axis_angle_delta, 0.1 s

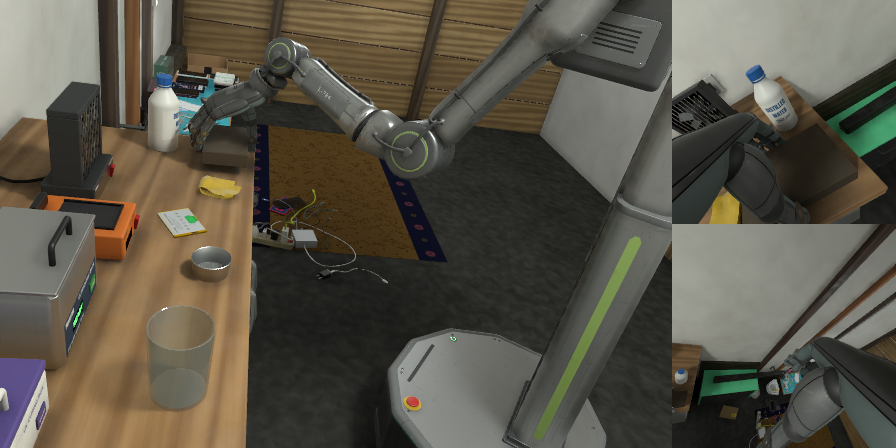R 674 -21 1725, 0 0 -100, 100 0 0, 114, tips 18 -13 147, 25 124 148, 5 125 149, -15 125 145, -33 123 122. L 720 319 842, 7 -11 -99, -82 -58 1, 94, tips 18 1 148, 25 -114 150, 5 -107 149, -15 -107 145, -32 -109 129. Camera -11 1275 1365, 36 -79 -50, -85 -49 17

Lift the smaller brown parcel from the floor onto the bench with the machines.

right position: 0.0 -0.1 0.0; rotation: 0.88 0.45 -0.15 0.1; thumb: 0.0 0.0 0.0
left position: -0.1 0.0 -1.2; rotation: 0.89 -0.33 0.31 0.3; gripper: 7.9; thumb: 0.0 -0.7 0.1; middle: 0.1 0.7 -0.1; ring: 0.0 0.1 0.0; little: 0.0 0.0 0.0
